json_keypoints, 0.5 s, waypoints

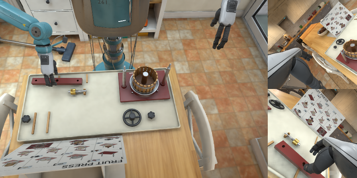R 425 -286 74, 0 0 -100, 100 -7 0, 43, tips 15 18 125, 21 76 126, 4 77 126. L 424 391 329, 0 0 -100, -98 17 0, 96, tips 15 12 123, 21 -106 124, 4 -106 125. Base. Camera 932 -12 860, -47 10 -88, 10 99 6
{"right": {"points": [424.9, -286.1, 193.8, 393.1, -284.0, 73.9, 456.2, -288.1, 73.7], "thumb": [15.0, 18.2, 124.7], "index": [21.2, 76.0, 125.8], "middle": [4.1, 76.7, 125.6]}, "left": {"points": [423.7, 390.2, 448.6, 366.8, 400.6, 328.5, 481.1, 380.5, 328.7], "thumb": [15.2, 12.0, 123.1], "index": [21.2, -105.7, 124.2], "middle": [4.1, -106.2, 125.3]}, "base": [0.0, 0.0, 0.000]}

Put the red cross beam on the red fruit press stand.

{"right": {"points": [415.2, -285.9, 151.8, 386.0, -283.9, 31.9, 444.0, -287.9, 31.8], "thumb": [15.5, 20.2, 124.3], "index": [21.2, 73.7, 125.3], "middle": [4.1, 73.2, 125.2]}, "left": {"points": [423.3, 390.4, 449.0, 366.4, 400.9, 328.9, 480.7, 380.8, 329.1]}}
